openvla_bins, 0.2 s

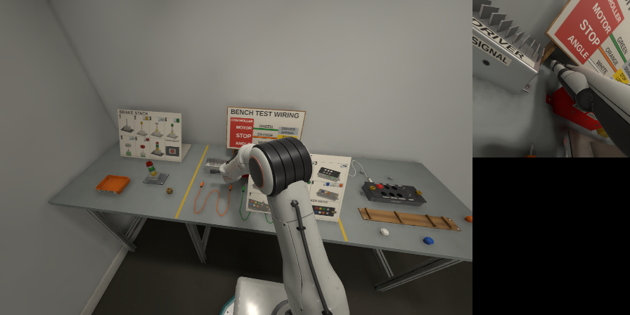R 43 107 1001, 19 60 78, 29 -79 54, 42, tips 79 148 105, 38 204 138, 6 217 144, -25 206 138, -57 175 120. Base. Head 8 41. Camera 1578, 0 -75 -66

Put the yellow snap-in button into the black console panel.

128 125 136 132 123 130 78 128 128 128 128 128 128 128 128 128 128 128 128 128 128 128 128 128 128 128 128
